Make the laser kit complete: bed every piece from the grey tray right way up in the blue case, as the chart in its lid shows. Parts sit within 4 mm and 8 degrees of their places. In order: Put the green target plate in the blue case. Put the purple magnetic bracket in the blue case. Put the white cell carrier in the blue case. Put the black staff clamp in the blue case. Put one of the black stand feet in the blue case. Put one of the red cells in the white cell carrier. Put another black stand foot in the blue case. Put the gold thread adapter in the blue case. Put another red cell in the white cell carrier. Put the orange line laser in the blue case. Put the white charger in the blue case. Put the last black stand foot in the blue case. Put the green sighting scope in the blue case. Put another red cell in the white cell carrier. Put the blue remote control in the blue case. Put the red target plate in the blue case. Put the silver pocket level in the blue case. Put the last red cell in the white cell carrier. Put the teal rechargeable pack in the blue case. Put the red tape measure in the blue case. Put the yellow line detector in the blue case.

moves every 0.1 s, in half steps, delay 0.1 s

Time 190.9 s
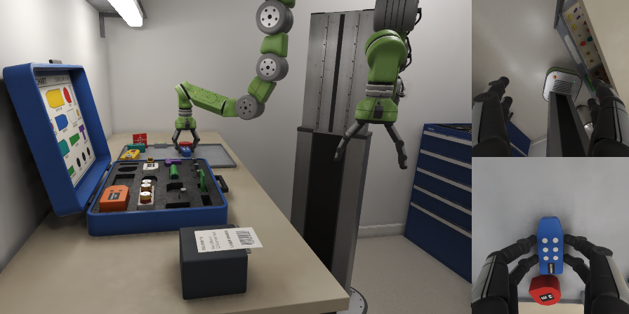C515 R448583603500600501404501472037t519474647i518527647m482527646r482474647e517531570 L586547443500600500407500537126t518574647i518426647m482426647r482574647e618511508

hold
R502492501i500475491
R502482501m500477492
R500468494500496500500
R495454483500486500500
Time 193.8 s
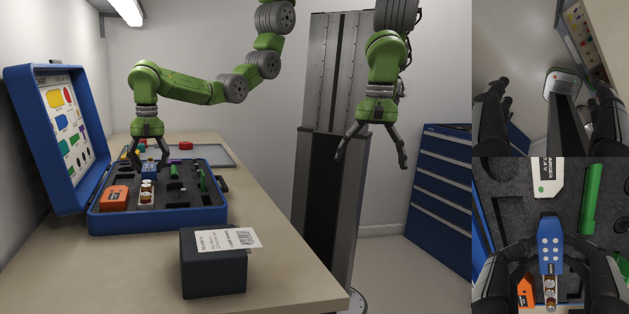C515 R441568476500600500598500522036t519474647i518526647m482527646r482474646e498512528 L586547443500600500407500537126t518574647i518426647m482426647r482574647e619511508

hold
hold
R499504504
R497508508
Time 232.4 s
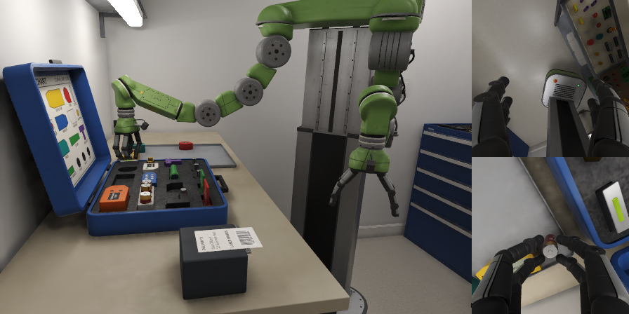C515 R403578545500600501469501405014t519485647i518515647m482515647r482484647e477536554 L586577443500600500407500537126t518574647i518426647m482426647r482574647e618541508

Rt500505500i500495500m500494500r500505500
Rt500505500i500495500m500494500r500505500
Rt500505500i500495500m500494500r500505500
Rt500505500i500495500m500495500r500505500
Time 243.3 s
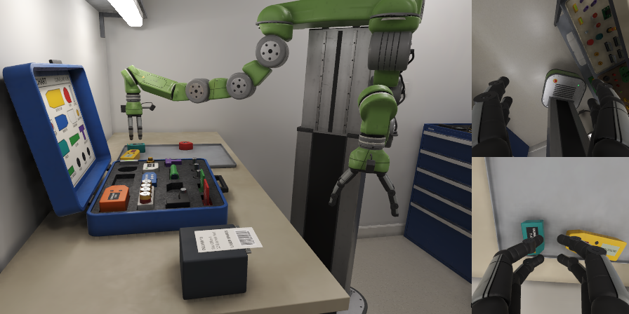C515 R392570603501600500532499405021t519482647i518519647m482519647r482481647e466515582 L586577443500600500407500537126t518574647i518426647m482426647r482574647e618541508

R490520533
R496514511
R499508502501498503500
R503502499
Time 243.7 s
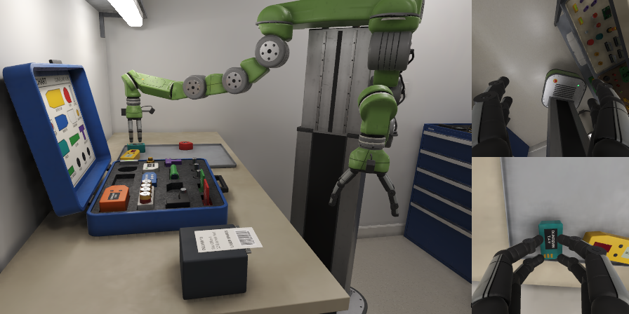C515 R391574607500600500533500405021t519482647i518519647m482519647r482481647e464514584 L586577443500600500407500537126t518574647i518426647m482426647r482574647e618541508

hold
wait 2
R502498501
Rt500497500i500502500m500502500r500498500
Rt500492500i500508500m500508500r500492500
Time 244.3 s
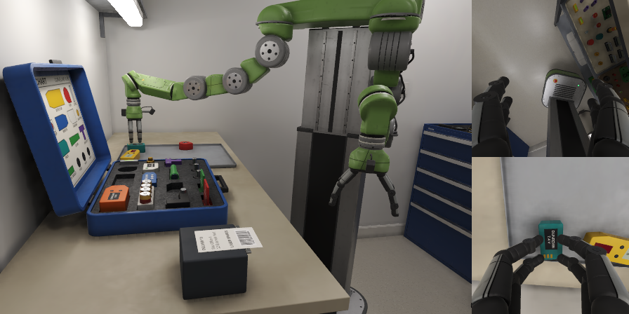C515 R390574607500600500533500406021t519482647i518519647m482519647r482481647e465514584 L586577443500600500407500537126t518574647i518426647m482426647r482574647e618541508

R504502499t500486500i500513500m500513500r500487500
R506512500t500487500i500514500m500514500r500486500
R508520501
R506524502m500505500
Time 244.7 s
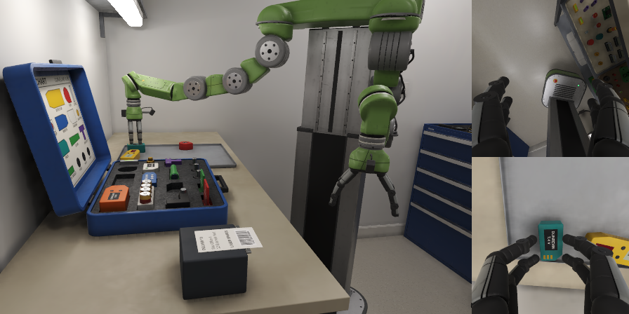C515 R391577607500600500533500406048t519468647i518531647m482532647r482469647e465516584 L586577443500600500407500537126t518574647i518426647m482426647r482574647e618541508

R504524501
R502514501
hold
hold
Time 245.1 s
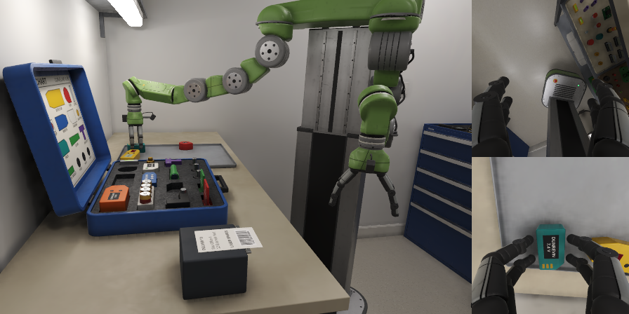C515 R391581607500600500533500406053t519466647i518534647m482534647r482465647e465517584 L586577443500600500407500537126t518574647i518426647m482426647r482574647e618541508

hold
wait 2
R504498499
hold
hold
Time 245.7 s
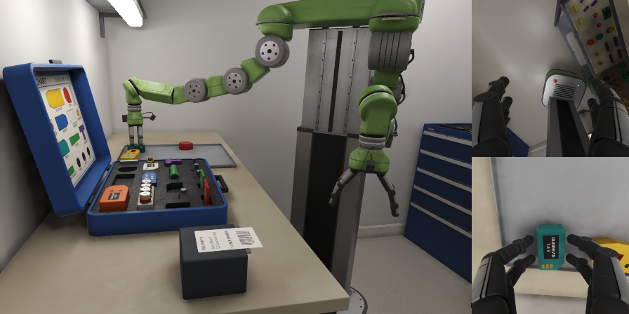C515 R391581607500600500533500406053t519466647i518535647m482534647r482465647e465517584 L586577443500600500407500537126t518574647i518426647m482426647r482574647e618541508

hold
Rt500505500i500495500m500495500r500505500
hold
Rt500505500i500495500m500495500r500505500
Rt500506500i500495500m500495500r500506500
Rt500506500i500494500m500495500r500506500
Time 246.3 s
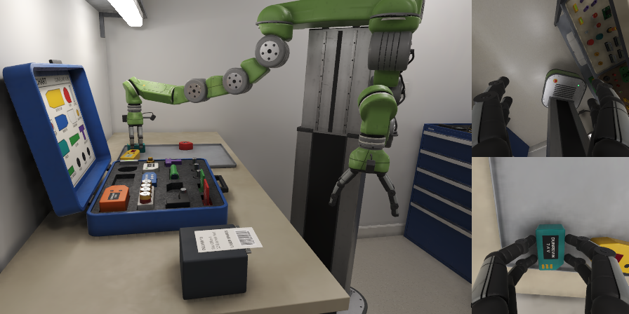C515 R391581607500600500533500406043t519471647i518530647m482530647r482470647e465517584 L586577443500600500407500537126t518574647i518426647m482426647r482574647e618541508

Rt500501500i500499500m500499500r500506500
Rt500504498i500494498m500494498r500505498
Rt500511496i500484495m500485495r500514495
Rt500517494i500476492m500476492r500522492
Rt500518494i500475492m500475492r500524492
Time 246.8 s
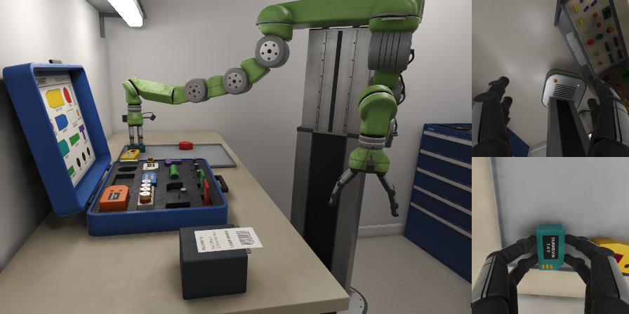C515 R391581607500600500533500406039t519473646i518528646m482528646r482473646e465517584 L586577443500600500407500537126t518574647i518426647m482426647r482574647e618541508

R504490499
R504478499t500517495
R505464493500502500500
R506446483500506500500
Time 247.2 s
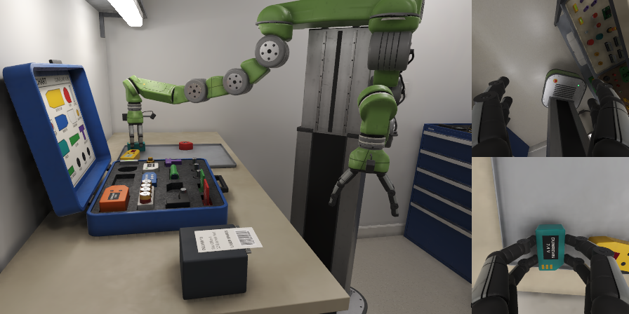C515 R391577607500600500532500405038t519474646i518528646m482528646r482473646e466517583 L586577443500600500407500537126t518574647i518426647m482426647r482574647e618541508

R511438464500512500500
R518438438500518500500
R526448411501526498500
R532460388501534498500
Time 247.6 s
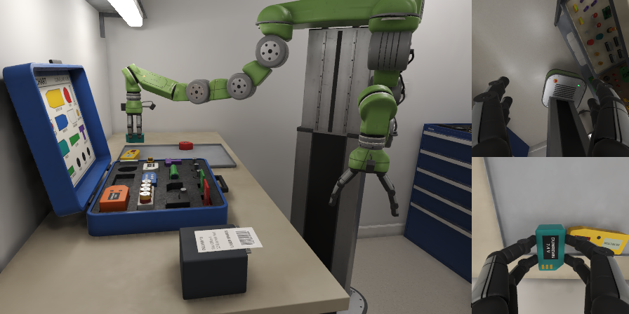C515 R395565594499600501519501402038t519474646i518528646m482528646r482474646e469519577 L586577443500600500407500537126t518574647i518426647m482426647r482574647e618541508

R538472378498538499500
R541478374498540499500
R543480375499540497500
R547480376499538497500
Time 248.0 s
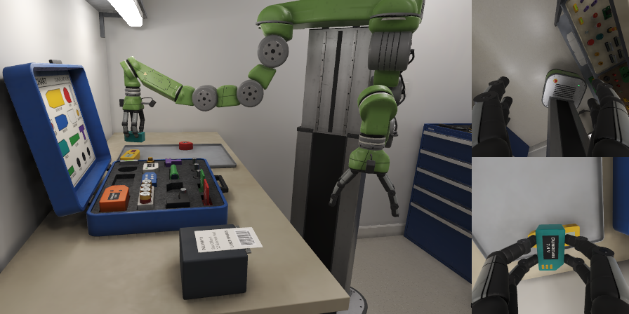C515 R403560566499600501489501401038t519474646i518528646m482528646r482474646e476524564 L586577443500600500407500537126t518574647i518426647m482426647r482574647e618541508

R550480378499538497500
R552480379499540497500
R557482378499540497500
R560484379499540497500
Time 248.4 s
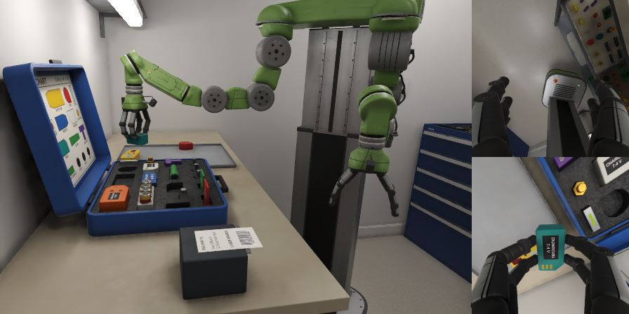C515 R414556540499600501461501408038t519474646i518528646m482528646r482474646e485522552 L586577443500600500407500537126t518574647i518426647m482426647r482574647e618541508

R564486383498540499500
R565486383498540499500
R567488384499540497500
R571488385499540497500
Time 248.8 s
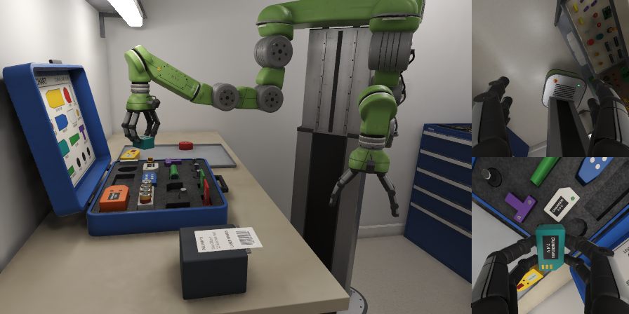C515 R427554514500600501435501424038t519474646i518528646m482528646r482474646e493519543 L586577443500600500407500537126t518574647i518426647m482426647r482574647e618541508

R575490387498540499500
R576488389498542499500
R579488392498542499500
R581488393498542499500
